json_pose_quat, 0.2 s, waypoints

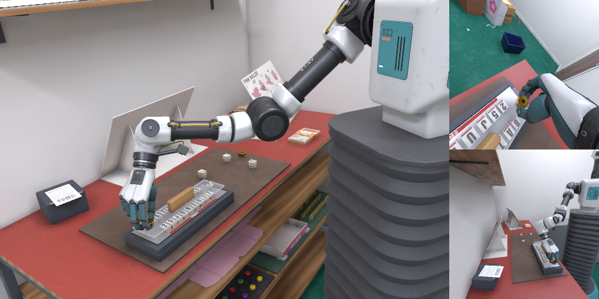R 593 -239 89, -1 0 -100, 58 82 -1, 23, tips 14 29 124, 23 66 125, 6 67 125, -10 40 64, -21 39 58. Base. Camera 641 618 637, -28 -87 -40, -94 33 -7
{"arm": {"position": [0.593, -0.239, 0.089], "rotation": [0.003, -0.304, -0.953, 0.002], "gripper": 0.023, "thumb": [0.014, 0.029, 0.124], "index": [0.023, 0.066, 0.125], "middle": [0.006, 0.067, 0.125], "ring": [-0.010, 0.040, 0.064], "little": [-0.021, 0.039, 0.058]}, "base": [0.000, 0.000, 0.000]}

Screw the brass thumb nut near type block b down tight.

{"arm": {"position": [0.592, -0.237, 0.090], "rotation": [0.004, -0.502, -0.865, 0.002], "gripper": 0.007, "thumb": [0.016, 0.040, 0.121], "index": [0.023, 0.060, 0.124], "middle": [0.006, 0.060, 0.123], "ring": [-0.010, 0.040, 0.061], "little": [-0.020, 0.039, 0.055]}}
